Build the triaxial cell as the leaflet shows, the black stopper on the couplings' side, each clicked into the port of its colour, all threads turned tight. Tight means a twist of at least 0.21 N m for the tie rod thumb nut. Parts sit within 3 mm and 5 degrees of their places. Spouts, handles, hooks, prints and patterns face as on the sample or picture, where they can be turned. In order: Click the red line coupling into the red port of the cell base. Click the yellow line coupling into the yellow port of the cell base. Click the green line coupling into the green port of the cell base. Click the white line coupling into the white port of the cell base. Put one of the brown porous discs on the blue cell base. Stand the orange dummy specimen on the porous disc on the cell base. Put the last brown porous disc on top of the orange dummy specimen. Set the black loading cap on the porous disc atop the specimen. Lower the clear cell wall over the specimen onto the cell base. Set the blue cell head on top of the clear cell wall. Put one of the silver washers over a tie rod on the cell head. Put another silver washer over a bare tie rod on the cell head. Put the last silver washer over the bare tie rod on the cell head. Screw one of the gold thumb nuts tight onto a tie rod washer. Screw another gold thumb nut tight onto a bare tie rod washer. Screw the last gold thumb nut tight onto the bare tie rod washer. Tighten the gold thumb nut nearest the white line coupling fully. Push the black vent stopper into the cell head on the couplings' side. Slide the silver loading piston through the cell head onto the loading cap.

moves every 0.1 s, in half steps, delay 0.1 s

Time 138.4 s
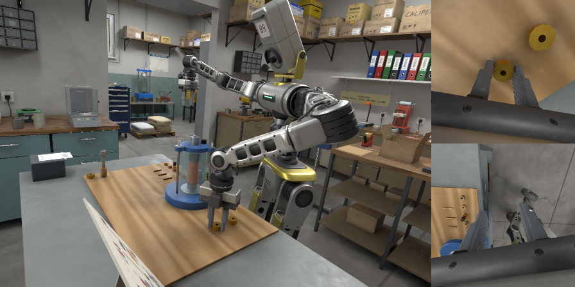C515 R461541578500600500559500581047e509508627 L507609411500600500593500464029e566519387

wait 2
L500490500
L499476503
L496456509498498501500
L490440519500496500500
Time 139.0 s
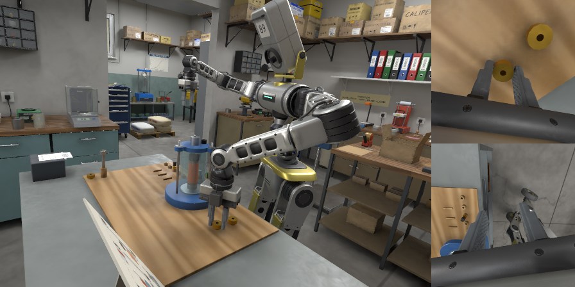C515 R461541578500600500559500581047e509508627 L507606412500600500593500464029e567518387

L483428535500492500500
L478420550500488500500e478472506
L478414559500486500500e470468508
L477412560500486500500e467468510
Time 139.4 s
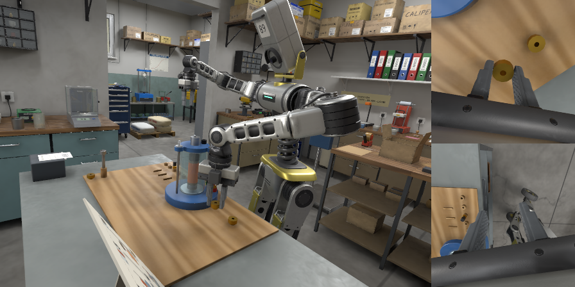C515 R461541578500600500559500581047e509508627 L503590420500600500596500471029e564513388

L476414558500488500500e461468513
L476414558502488499500
L477414560502486499500
L476416558500486500500
